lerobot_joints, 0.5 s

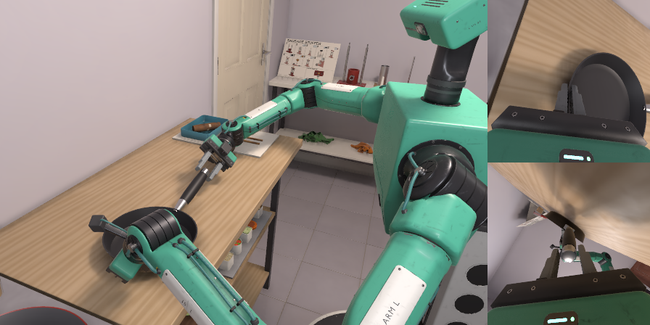R joints 80 46 -97 98 -15 26 42, 620 -45 72, 15 96 -25, -71 -7 -70, 36. L joints 35 47 -24 102 60 -71 -156, 683 329 30, 58 -34 -74, -16 -94 30, 6. Torso joints 569. Base. Camera 313 868 588, 18 -88 -45, -97 -23 5
{"right_j1.pos": 79.7, "right_j2.pos": 46.0, "right_j3.pos": -97.2, "right_j4.pos": 98.4, "right_j5.pos": -14.7, "right_j6.pos": 26.1, "right_j7.pos": 42.2, "right_grip.pos": 32, "left_j1.pos": 34.9, "left_j2.pos": 47.3, "left_j3.pos": -23.5, "left_j4.pos": 101.7, "left_j5.pos": 60.4, "left_j6.pos": -70.9, "left_j7.pos": -156.4, "left_grip.pos": 5, "t1.pos": 568.8, "forward.pos": 0.0, "left.pos": 0.0, "turn_left.pos": 0.0}

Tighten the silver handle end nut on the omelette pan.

{"right_j1.pos": 72.0, "right_j2.pos": 46.2, "right_j3.pos": -86.6, "right_j4.pos": 98.6, "right_j5.pos": -29.7, "right_j6.pos": 28.1, "right_j7.pos": 10.3, "right_grip.pos": 32, "left_j1.pos": 35.0, "left_j2.pos": 47.2, "left_j3.pos": -23.6, "left_j4.pos": 101.6, "left_j5.pos": 60.5, "left_j6.pos": -71.1, "left_j7.pos": -156.2, "left_grip.pos": 0, "t1.pos": 568.9, "forward.pos": 0.1, "left.pos": 0.1, "turn_left.pos": 0.0}
